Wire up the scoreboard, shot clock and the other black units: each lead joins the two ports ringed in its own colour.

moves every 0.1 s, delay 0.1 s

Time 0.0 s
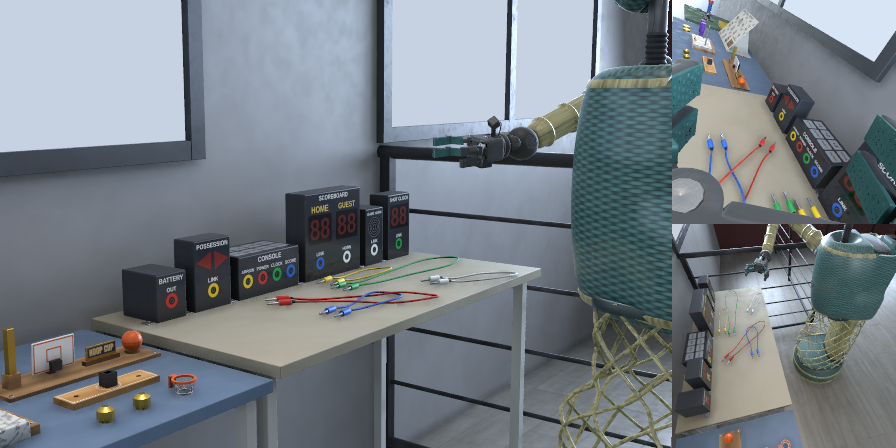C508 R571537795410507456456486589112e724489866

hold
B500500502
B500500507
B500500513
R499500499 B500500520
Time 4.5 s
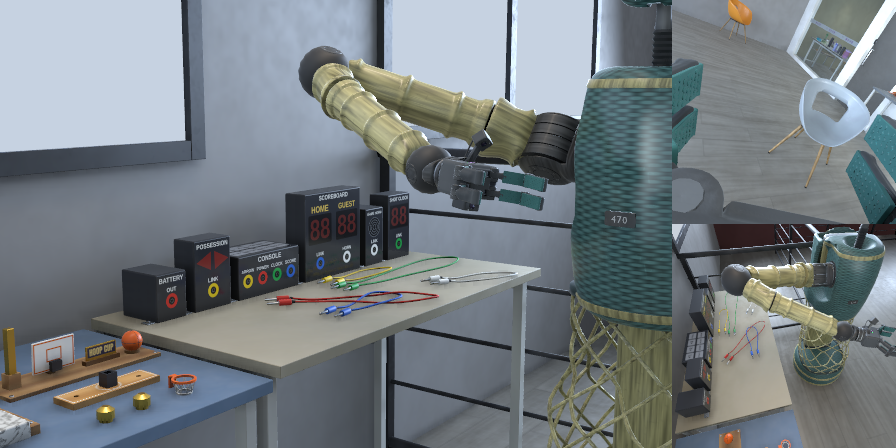C508 R569537582546507411412486454112e496489735

B552500500
B558500500
B563500500
B567500500
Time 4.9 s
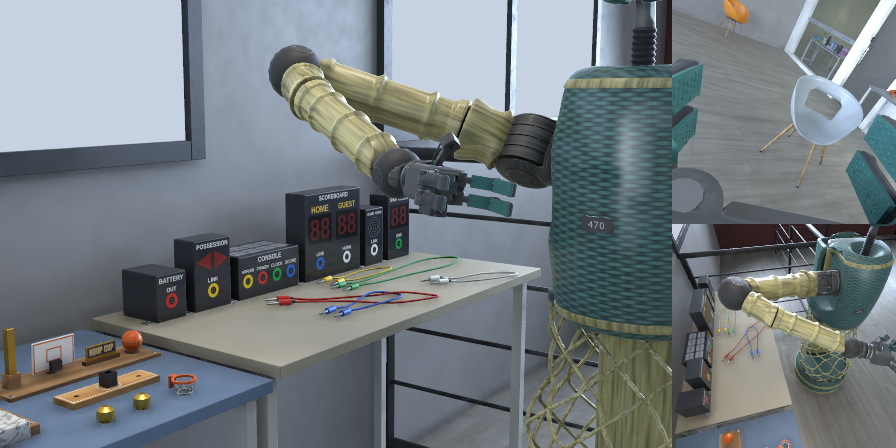C508 R553537566546507411412486454112e481489720

B569500501
B568500501
B565500500
B562500500
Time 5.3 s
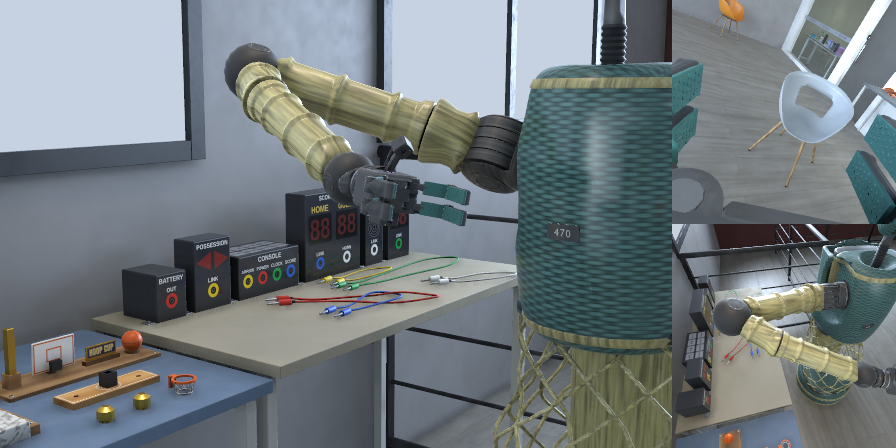C508 R532537544546507412413486453112e460489699

B556500500
B549500500
B540500501
B531500501
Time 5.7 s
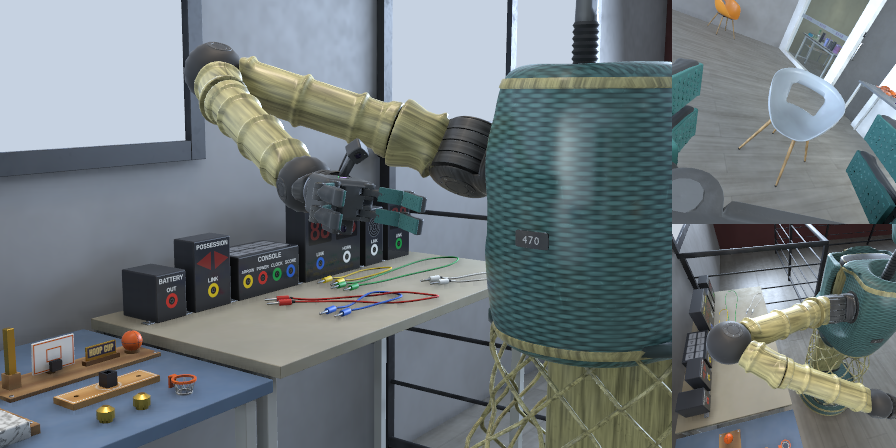C508 R516537528546507412413486453112e444489681

B520500500
B510500500
B502500498
B499500492
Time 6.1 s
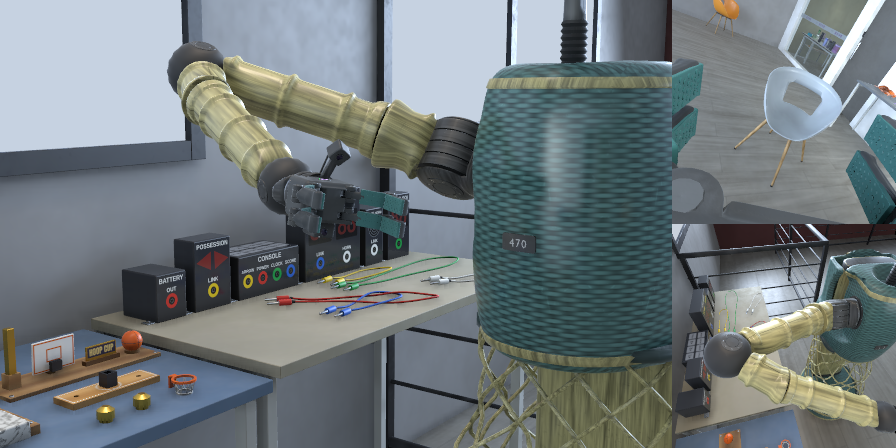C508 R511537522546507412413486453112e437489674

B499500485
B500500478
R499500500 B500500472
R500499501 B500500466
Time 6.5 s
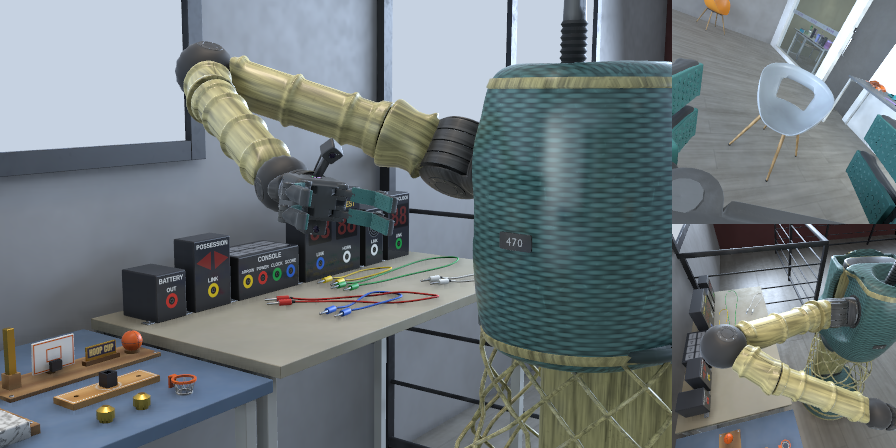C508 R505537529540507409410486459112e440489685

B500500460
B500500454
R500500500 B500500448
B500500443
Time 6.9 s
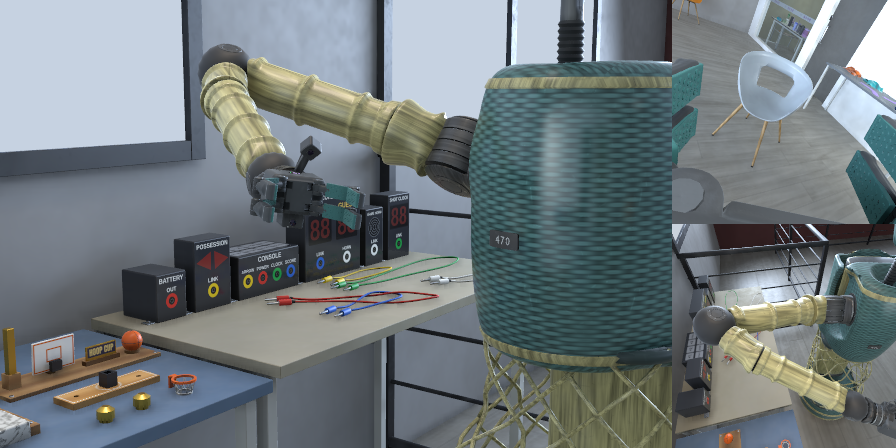C508 R494537542530507405406486469112e446489701

B500500439
R500500500 B499500434
R500500500 B500500430
B500500426
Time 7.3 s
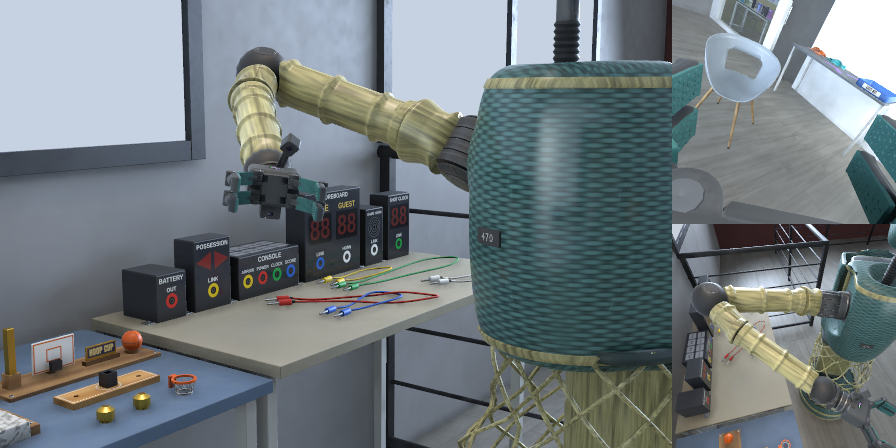C508 R480537566511507401402486488112e462489730

B500500423
B500500420
R501499500 B500500418
B500500416
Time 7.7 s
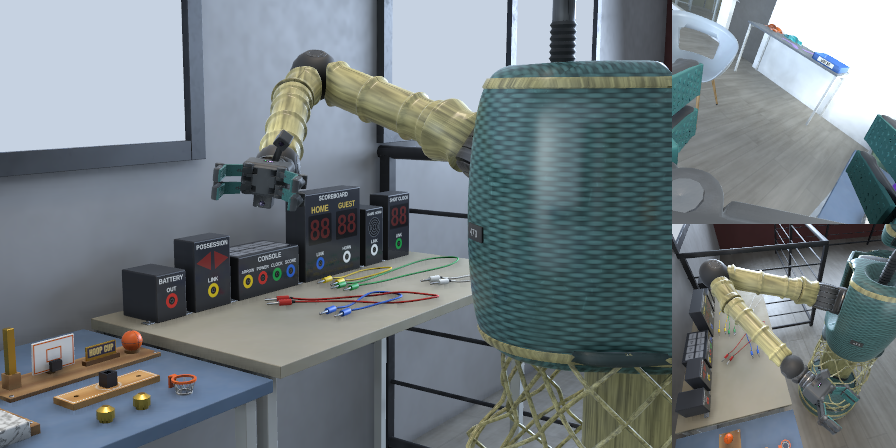C508 R469537598488507401402486511112e490490762

B500500415
B500500414
B500500414
B500500415
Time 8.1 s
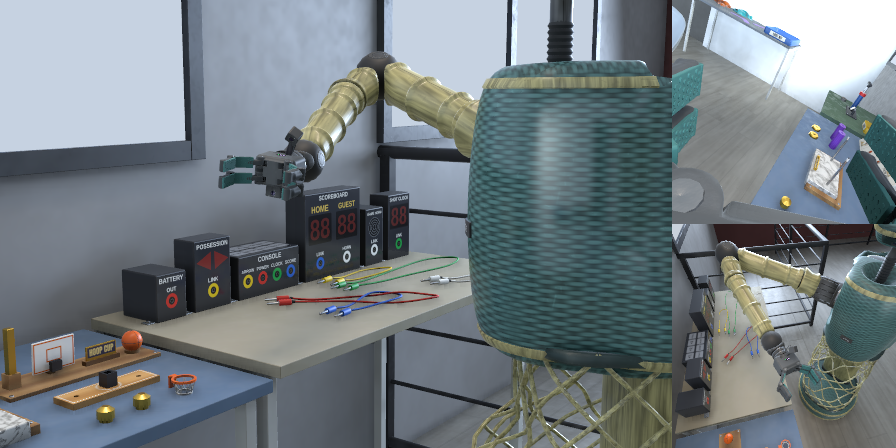C508 R466537635463507407408486536112e528490788

B500500416
B500500417
B500500419
B500500422
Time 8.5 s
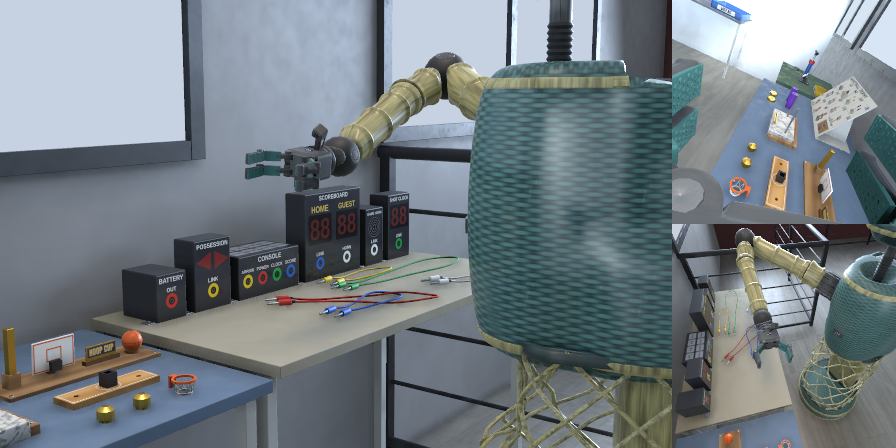C508 R473537671441507419419486558112e571490804

B500500425
B500500428
B500500431
B500500436
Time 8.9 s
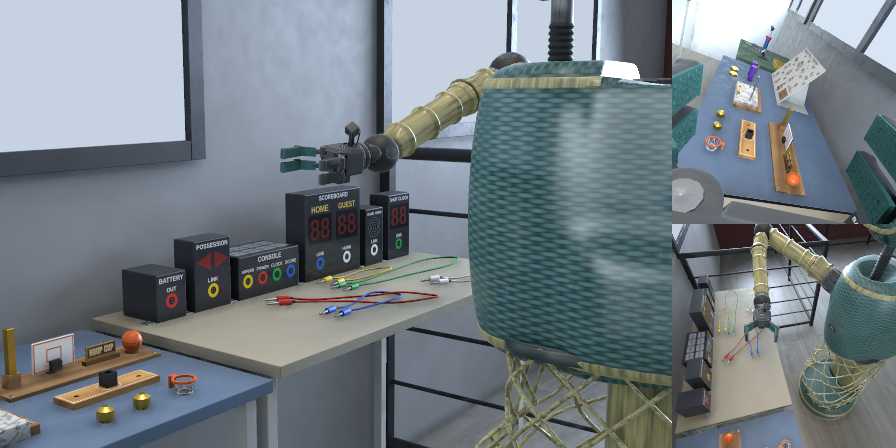C508 R486537701425507435434486574112e612490809

B500500441
R499500499 B500500446
B500500451
R499500499 B500500456
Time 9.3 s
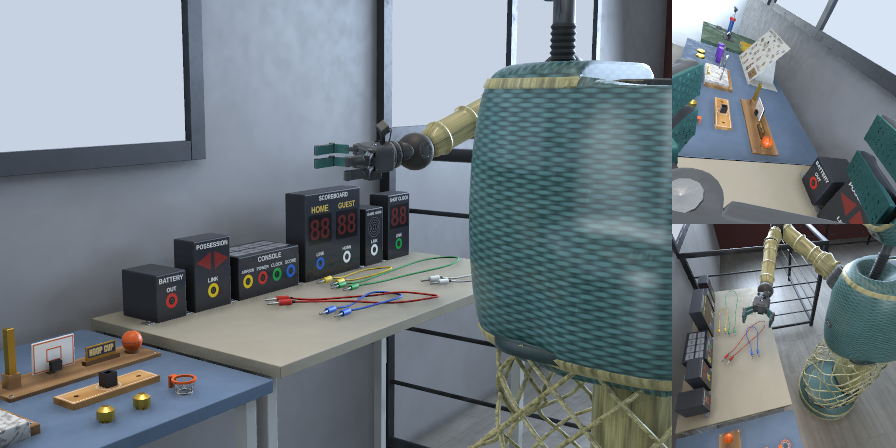C508 R500537722414507449448486584112e644490806

B500500462
R499500499 B500500469
B500500476
R499500499 B500500482
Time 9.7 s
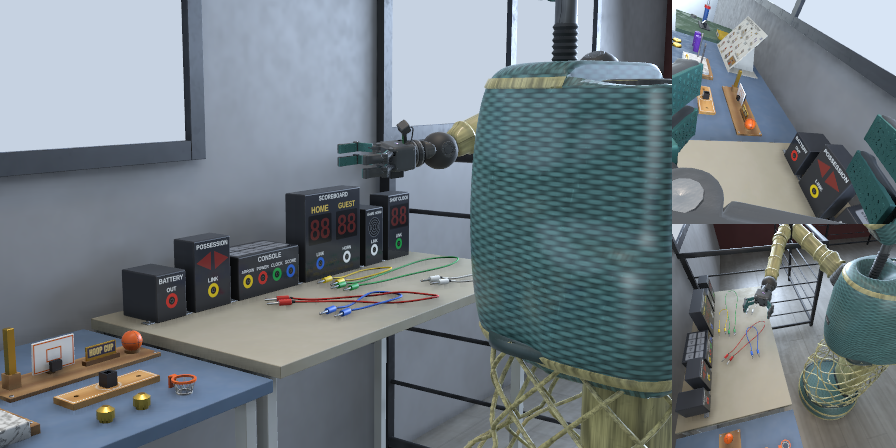C508 R511537734409507459458486590112e667489800

R498500498 B500500488
hold
hold
hold
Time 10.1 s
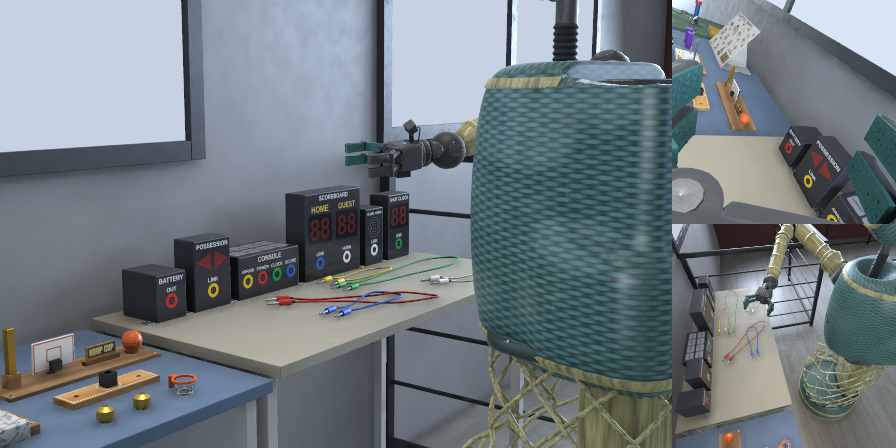C508 R513537735408507461460486591112e670489798

R500500500
hold
hold
R500508509501498498460e504507501
R501516519501497495460e502498498
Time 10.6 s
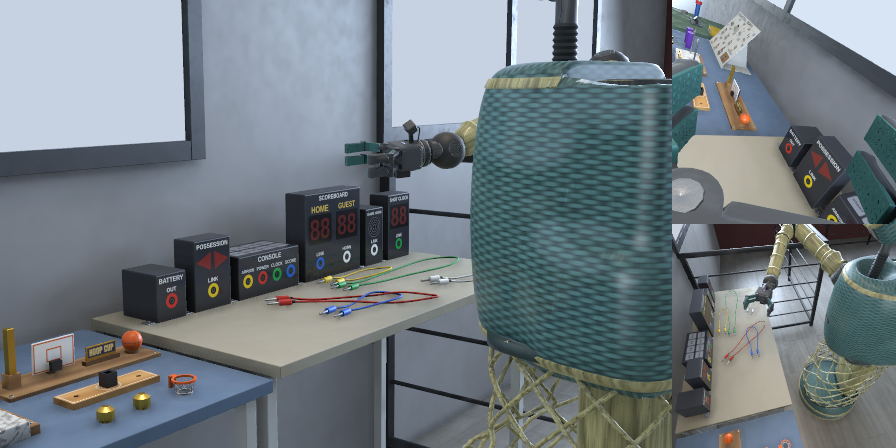C508 R513537736408507460460486590112e670489798

R502521525501496494460e497482495
R501525528502495492471e486464490
R501529531503494491500e475455487
R501532536503493490500
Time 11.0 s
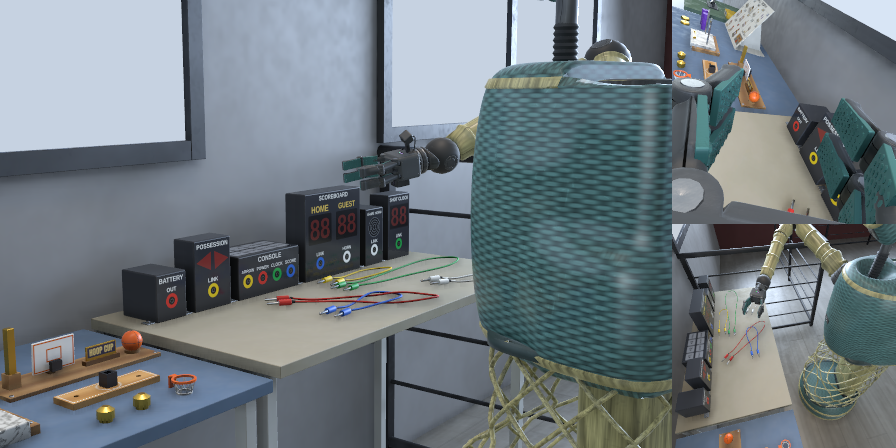C508 R514547747413517455452488587070e668482796

R503535540504493489500
R503538542505493489500
R502538541505492489500
R502538541505492489500
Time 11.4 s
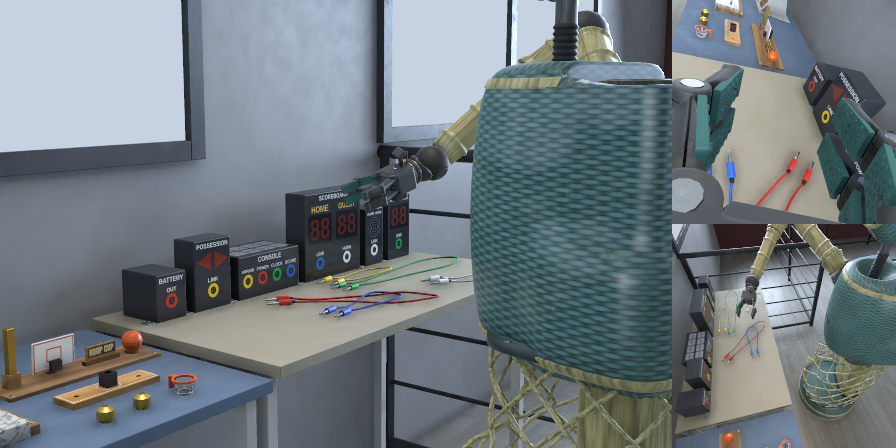C508 R515563765422532447442491581070e653466791

R502538541506493489500
R502538541506493489500
R502538541506493490500
R502538541506493490500
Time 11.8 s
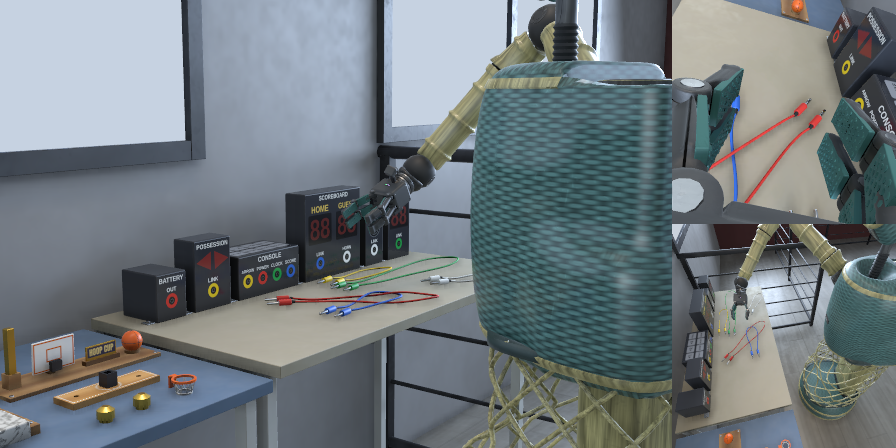C508 R517579783435548442432495573070e632462789

R502539540507492491500
R502539539507492491500
R502539539508493491500
R502534535507494492500
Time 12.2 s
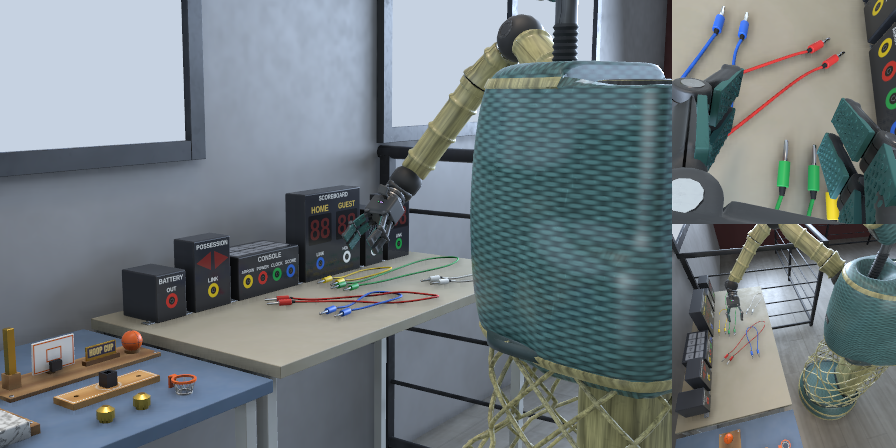C508 R518596800449562440423499564070e614468790

R501528528505495494500
R500517517503497497500
R499507506
R499501500
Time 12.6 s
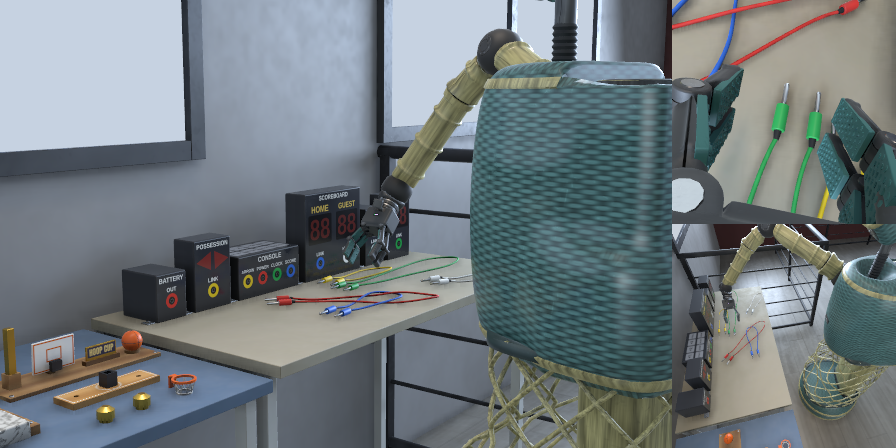C508 R518606811458569441419501559070e602476791

hold
hold
hold
R493507494501499500460
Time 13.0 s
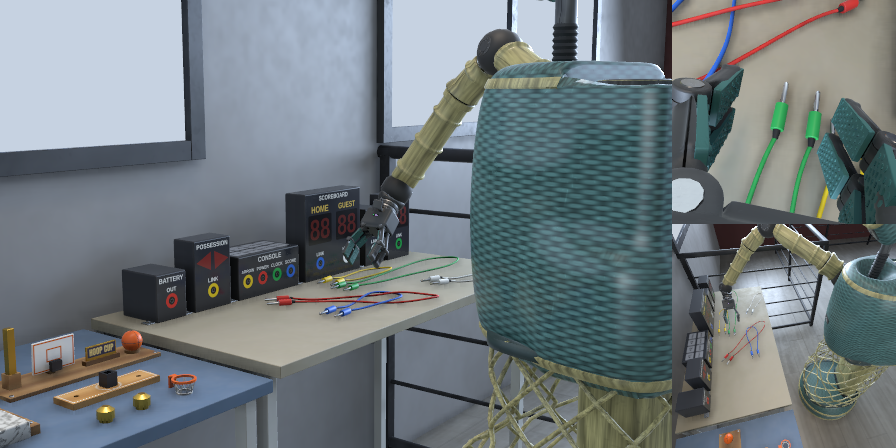C508 R518606811457569441419500559070e602476791

R487515489
R487521489500499500500
R492521493
R496520495
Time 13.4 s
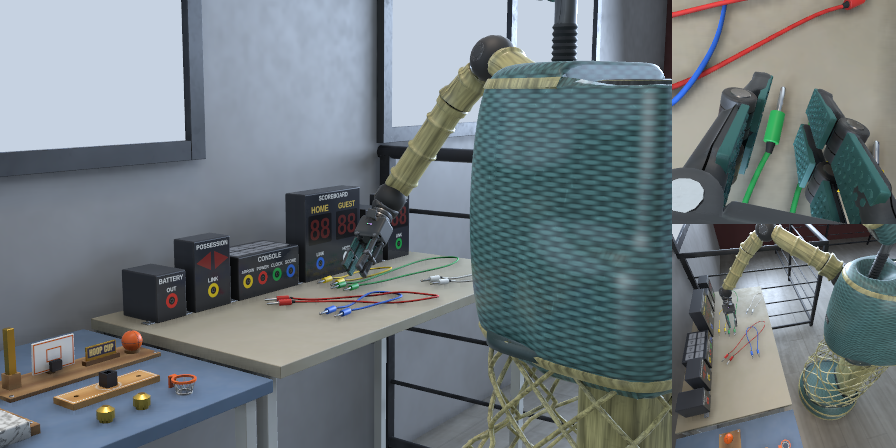C508 R514613807459569441418500558029e598480791

R498518497
R498512498
R499506499
hold
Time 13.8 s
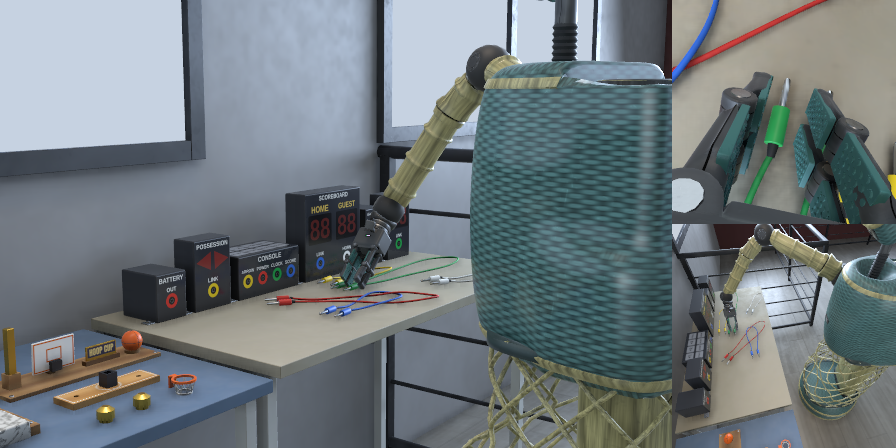C508 R513619806458569441418500558030e596486792

hold
R500501500500500500470
hold
hold
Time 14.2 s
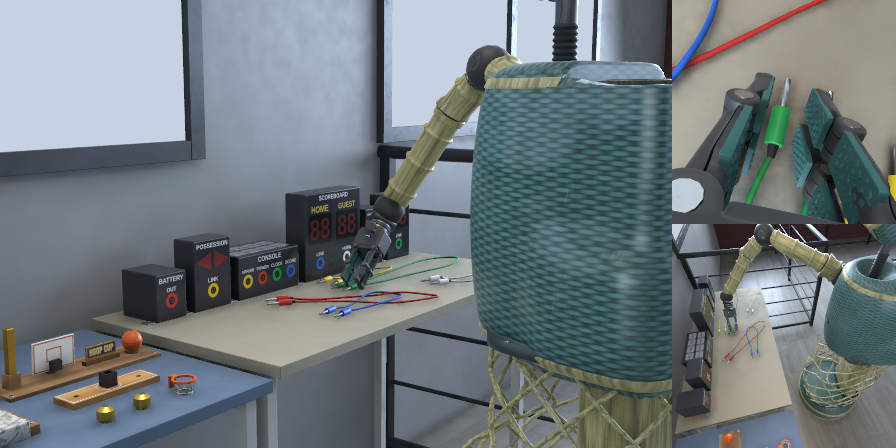C508 R513619806458569441418500558018e596486792

hold
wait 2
R501484501500502500500
R503467503500505500500
R508458511500510500500
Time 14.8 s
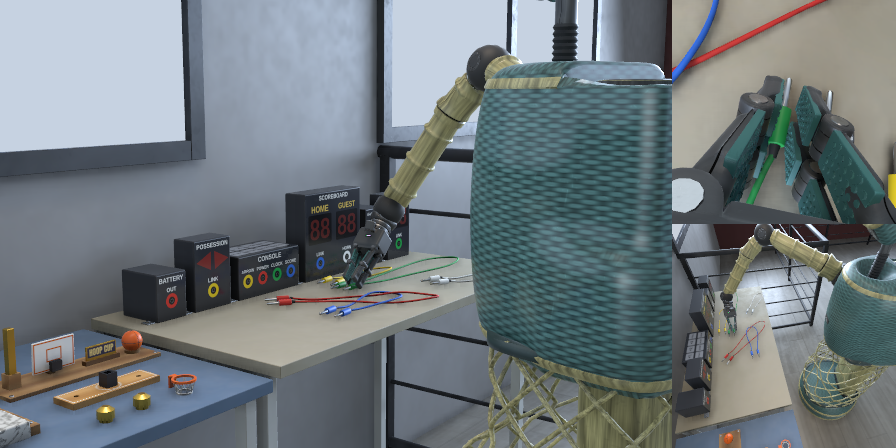C508 R513615807457569442420500560014e599480791

R514461519500515500500
R519468528500518500500e531473496
R522475533500519500500
R523478535500519500500
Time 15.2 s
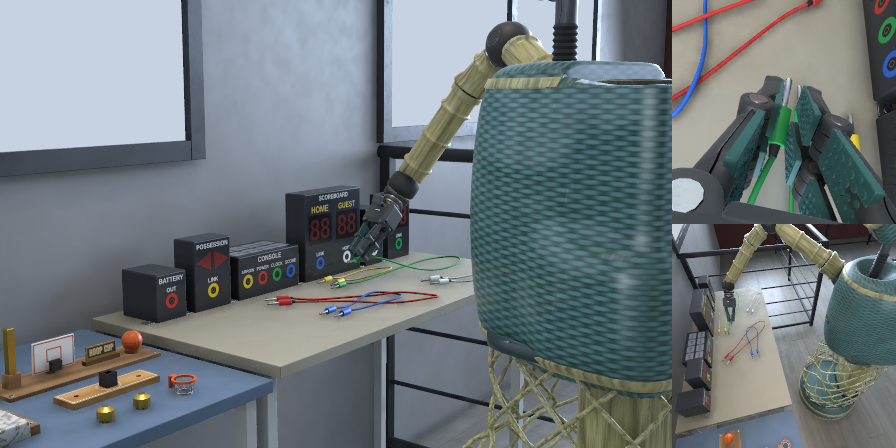C508 R519601814446569452433500574014e609471790

R525482535500519500500
R526486537500519500500
R526489538500519500500
R526493539500519500500
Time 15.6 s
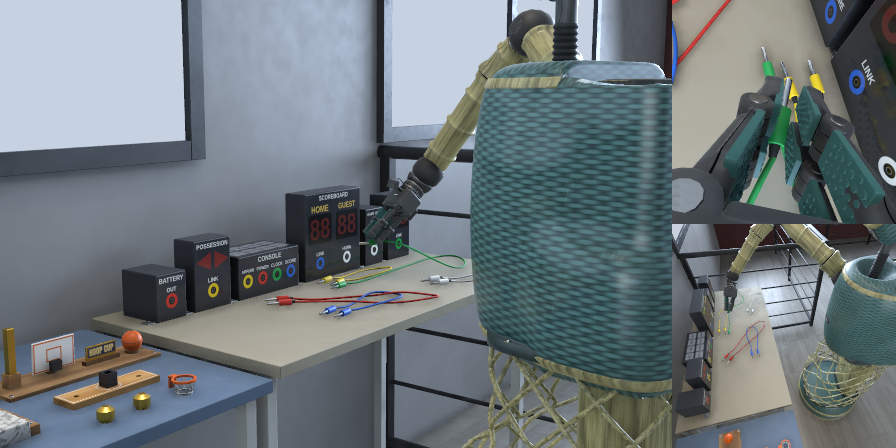C508 R529593830435569468456500590014e623465790

R526495538500519500500
R527497539500519500500
R526498539501519500500
R527500539501519500500
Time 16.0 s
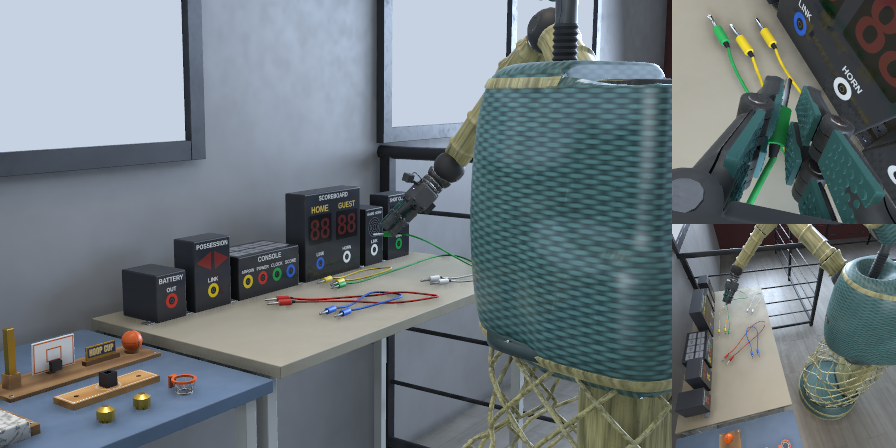C508 R540591847428568488483500599014e634464790

R527502538501519500500
R527502539500519500500
R527503539500519500500
R526505539501519500500
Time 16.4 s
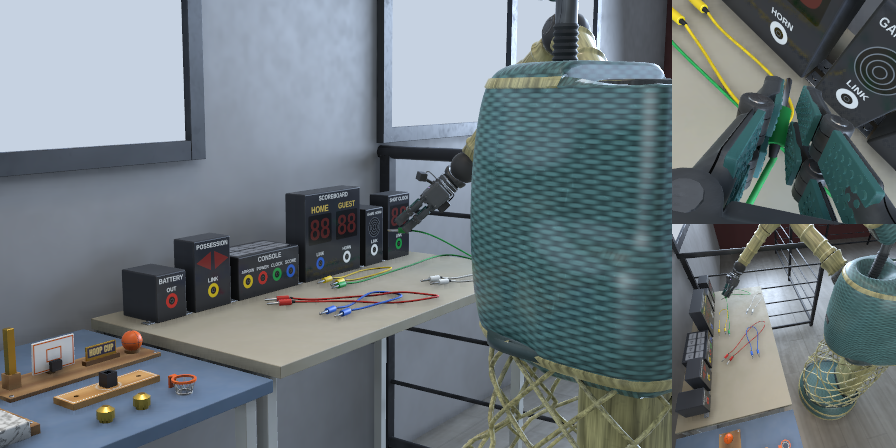C508 R552591865427568508511500599014e642466792

R526508538501519500500
R526510538501519500500
R525513537501519500500e513517507
R520517538501520500500e511523510
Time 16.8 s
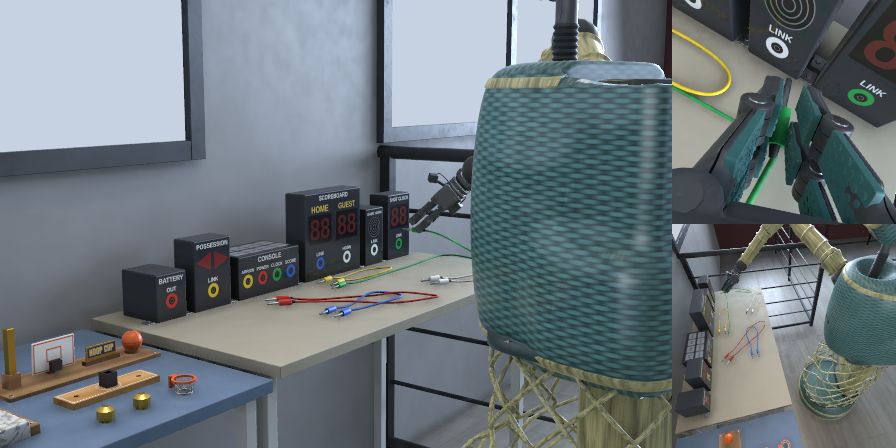C508 R564595884433568531542500591014e650473795

R512520537500518500500e508528512
R501522530500512500500e498529513
R492520521501505500500e489525511
R491512510
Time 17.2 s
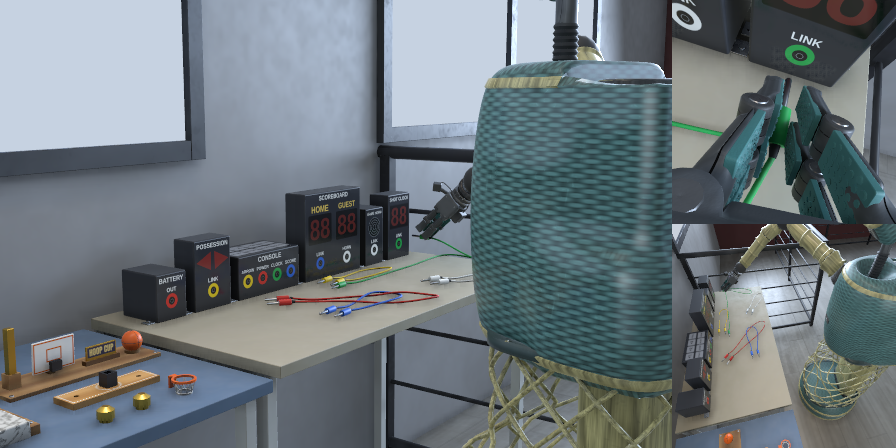C508 R568603897441568543560501580014e649481799

hold
hold
R499499498500500500500
hold
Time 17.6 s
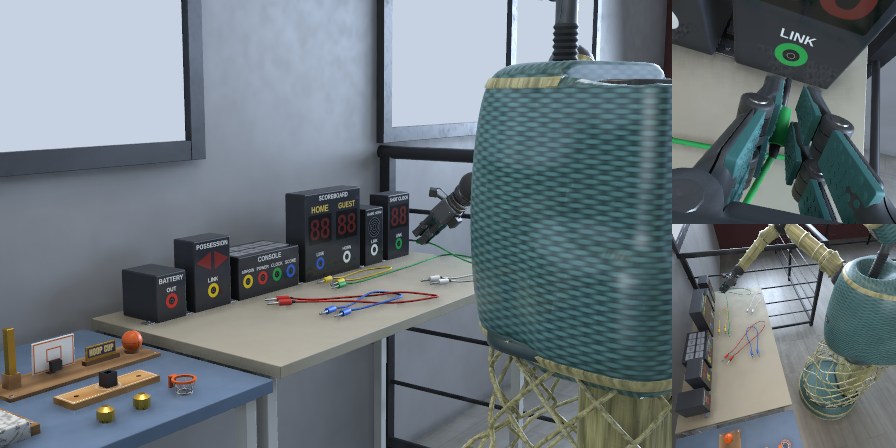C508 R567606900441568545561500580014e648485800

R498501500
R494503503500500499500
R489506506499501498500
R486506508
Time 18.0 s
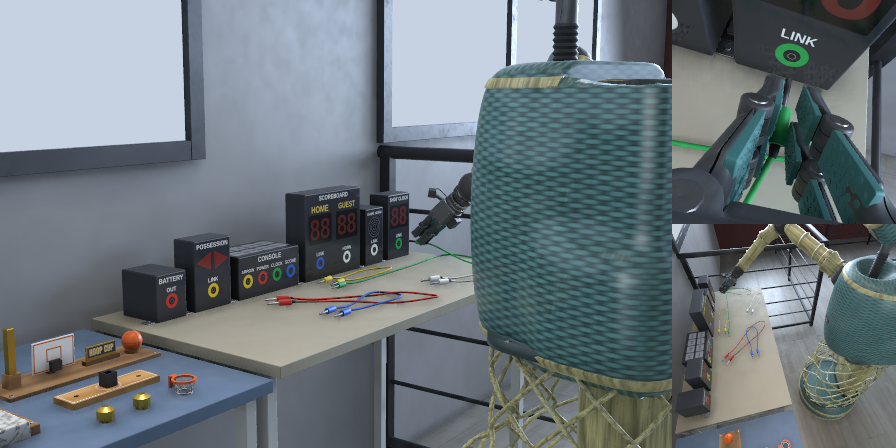C508 R566607901442568545561500579014e645485801

R486504509
R490502508
R491500506
R492500506
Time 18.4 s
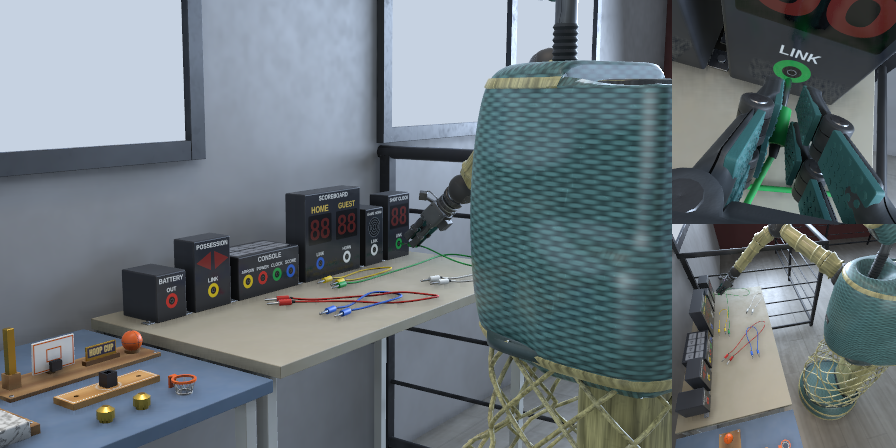C508 R560609905443569544561500579014e633488801

R491499507
R490498507
R490499506
R493499504
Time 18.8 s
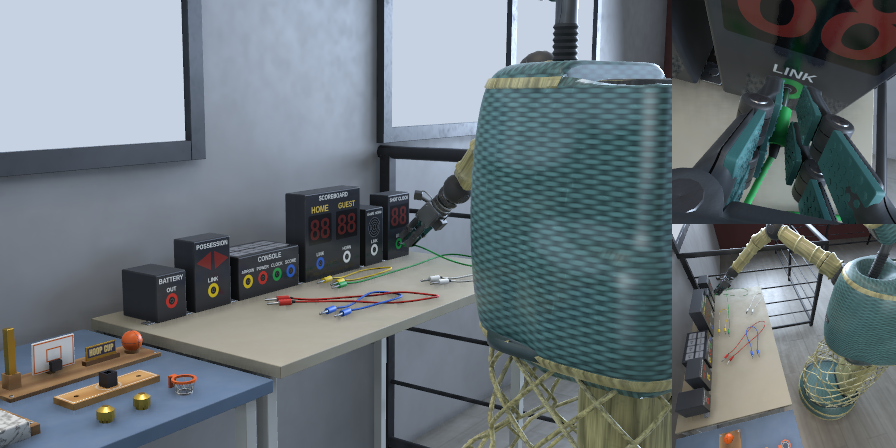C508 R556609907443569544561500579014e628489801

R496499502500500500500
R499499500
R500499499
R501499498
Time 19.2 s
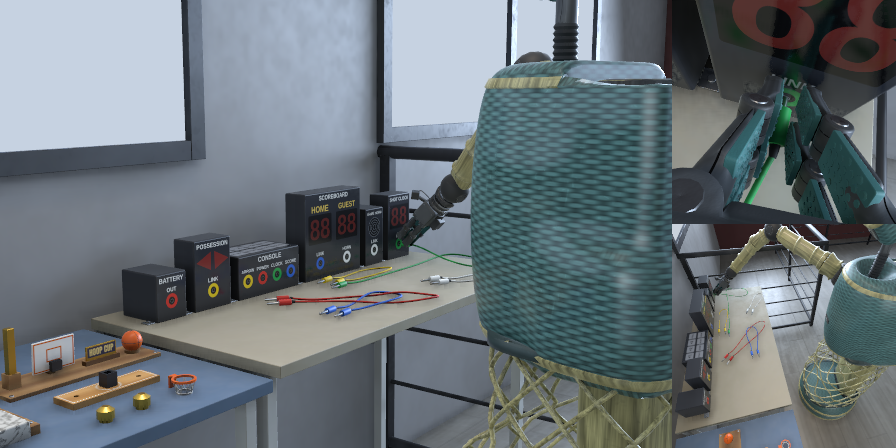C508 R555609908444570544562500579014e626489801

hold
hold
R500499498500500500510
R500499498500500500509
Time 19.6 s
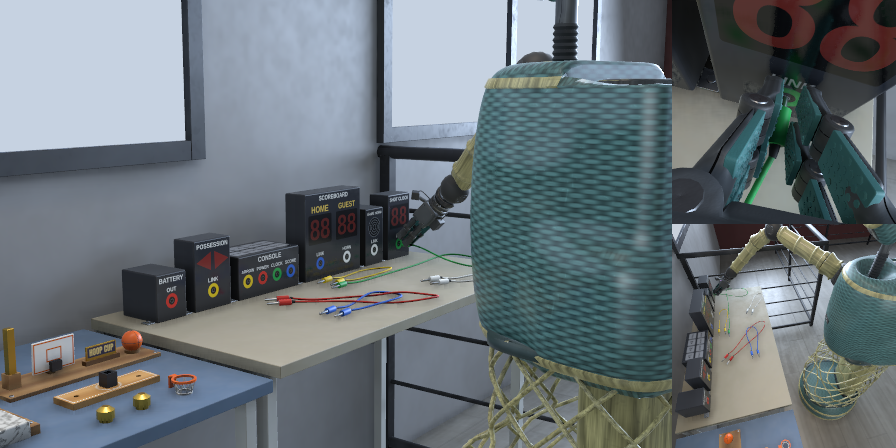C508 R555609908444569545562500579014e627489801

R500499499
hold
R505501496
R514503488
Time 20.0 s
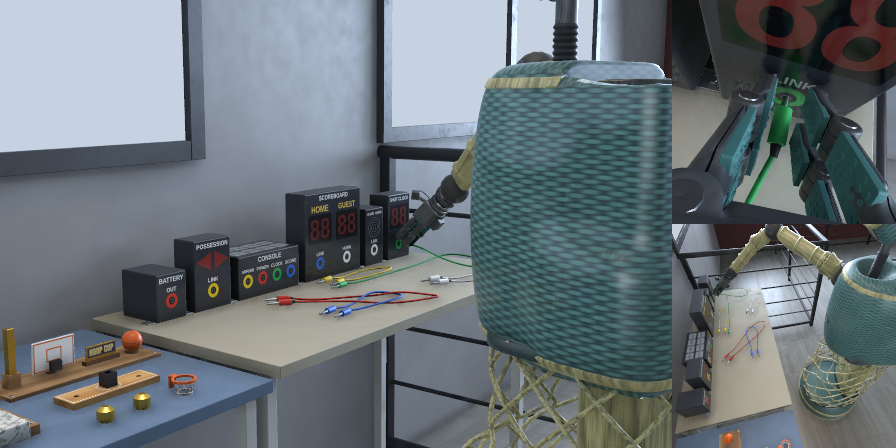C508 R555609908443569545562500579023e627489801

R515503487
hold
hold
hold
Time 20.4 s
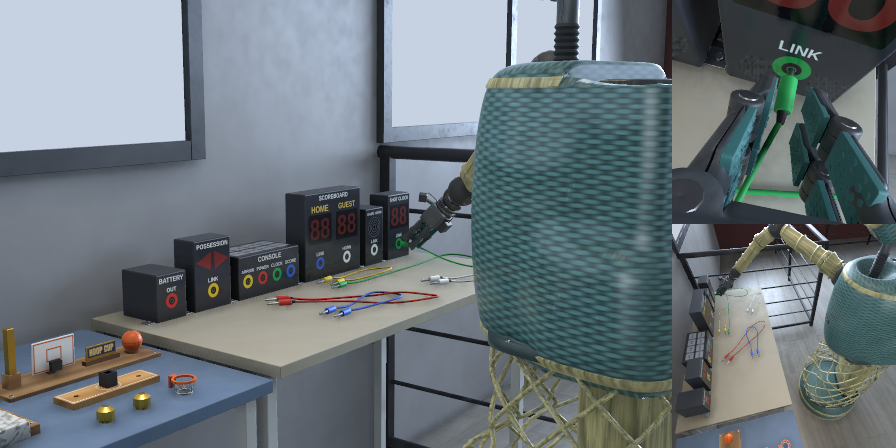C508 R560611904443569545562500579023e635489802

hold
hold
R500499500500500500477
hold
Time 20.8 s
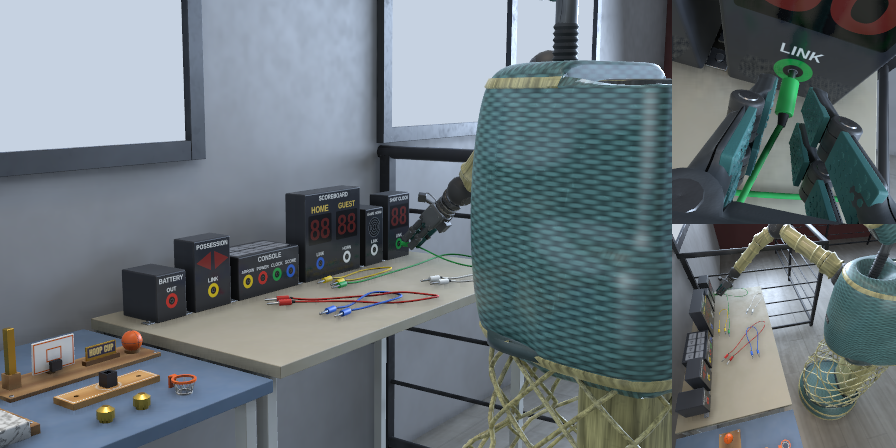C508 R560611904443569545562500579023e635489802

hold
R500499499
hold
hold
R498499501
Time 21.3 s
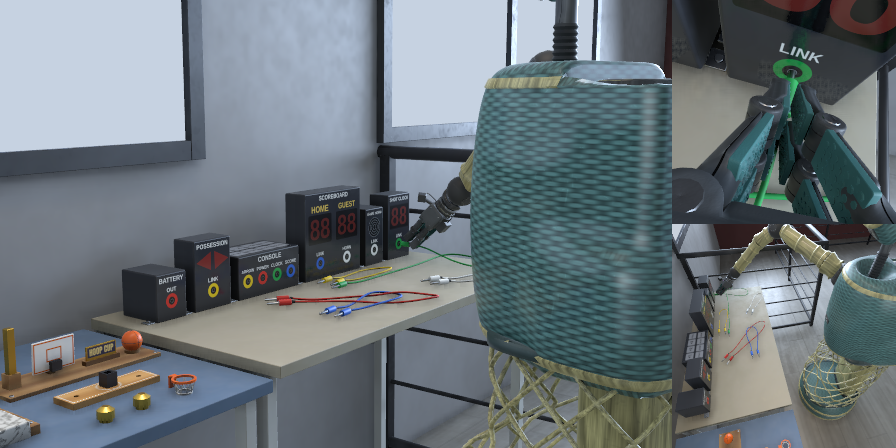C508 R560611905443569545562500579005e635488802

R493499504
R489499507
R487499508
R488499508
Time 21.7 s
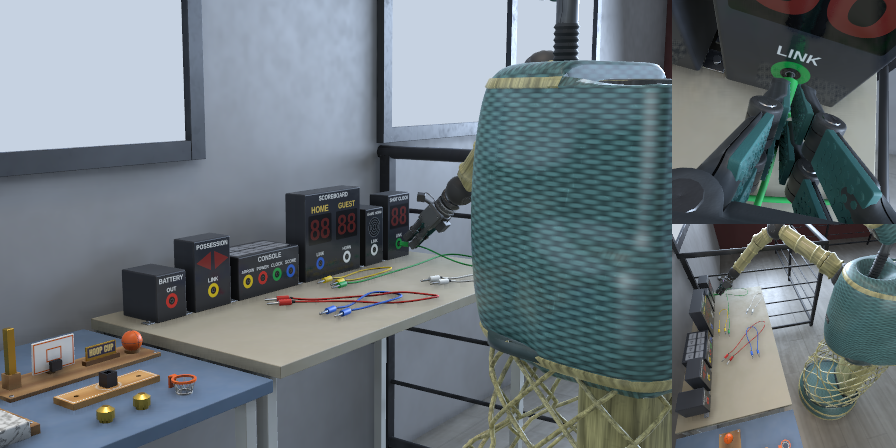C508 R559611906444570544562500579005e631489801

R489499507
R489499507
hold
R492499506
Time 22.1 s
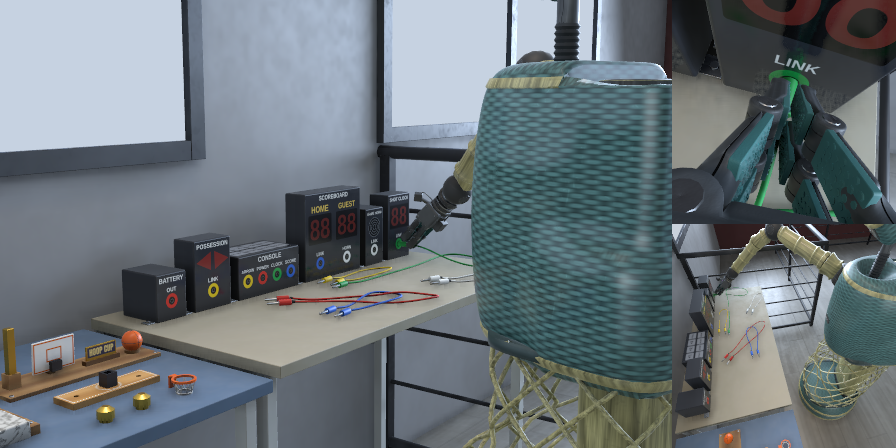C508 R558611907445571544562500578005e626489801

R494499503
R496499500
R499499499
R500499498
